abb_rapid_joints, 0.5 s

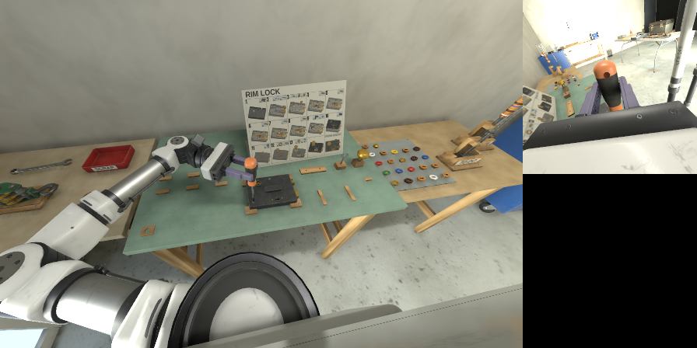R joints -76 89 95 113 6 82 94, 560 -40 191, -48 -88 -6, -88 48 0, 33. Torso joints 615. Base. Head -10 50. Camera 245 -13 552, 63 -11 -76, -17 -99 0
MoveAbsJ [-76.4,88.5,95.2,112.8,6.0,81.9,94.0], vmax, fine, tool0;
g_MoveTo 32.7;
Set_torso [614.8];
Set_base [0.0,0.0,0.0];
Set_head [-9.9,49.9];

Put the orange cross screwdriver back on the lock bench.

MoveAbsJ [-65.5,88.5,94.8,104.5,6.6,96.7,95.2], vmax, fine, tool0;
g_MoveTo 0.0;
Set_torso [611.2];
Set_base [0.0,0.1,0.0];
Set_head [-10.0,49.9];
